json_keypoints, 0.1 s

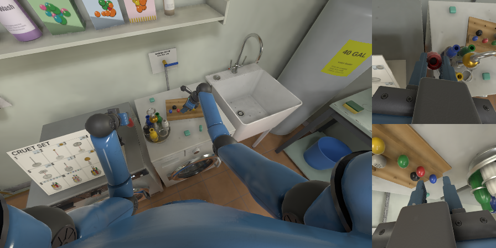R 692 -43 121, 21 45 -87, -90 43 0, 33. L 520 254 290, 69 6 -72, 9 -100 0, 26. Base. Camera 101 -6 813, 56 -5 -83, -8 -100 0
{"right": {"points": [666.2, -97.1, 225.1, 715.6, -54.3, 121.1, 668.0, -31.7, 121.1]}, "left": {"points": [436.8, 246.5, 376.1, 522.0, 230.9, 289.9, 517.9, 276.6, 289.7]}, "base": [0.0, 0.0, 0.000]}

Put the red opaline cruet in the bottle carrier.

{"right": {"points": [666.8, -96.7, 224.8, 716.1, -53.9, 120.8, 668.5, -31.3, 120.8]}, "left": {"points": [437.3, 246.9, 376.0, 521.4, 244.1, 289.9, 519.6, 264.0, 289.8]}, "base": [30.9, -49.8, 0.093]}
